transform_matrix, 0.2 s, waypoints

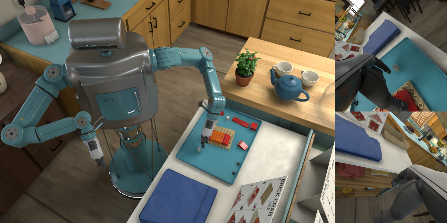R 352 -124 983, 0 0 -100, 99 16 0, 54, tips 15 0 124, 16 95 125, 6 43 74. L 272 401 862, -1 2 -100, -84 55 1, 55, tips 14 1 124, 15 -94 125, 6 -44 74. Base. Camera 1050 115 2130, -62 8 -78, 19 98 -6
right matrix: -0.158 0.987 0.003 0.352 0.987 0.158 0.004 -0.124 0.003 0.004 -1.000 0.983; gripper: 0.054; thumb: 0.015 0.000 0.124; index: 0.016 0.095 0.125; middle: 0.006 0.043 0.074
left matrix: -0.549 -0.836 -0.007 0.272 -0.836 0.549 0.017 0.401 -0.010 0.015 -1.000 0.862; gripper: 0.055; thumb: 0.014 0.001 0.124; index: 0.015 -0.094 0.125; middle: 0.006 -0.044 0.074
base: 0.000 0.000 0.000

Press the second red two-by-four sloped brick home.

right matrix: -0.158 0.987 0.003 0.352 0.987 0.158 0.002 -0.122 0.002 0.003 -1.000 0.983; gripper: 0.055; thumb: 0.015 -0.001 0.124
left matrix: -0.551 -0.835 -0.001 0.269 -0.835 0.551 0.004 0.403 -0.003 0.003 -1.000 0.852; gripper: 0.053; thumb: 0.015 0.000 0.124
base: 0.000 0.000 0.001
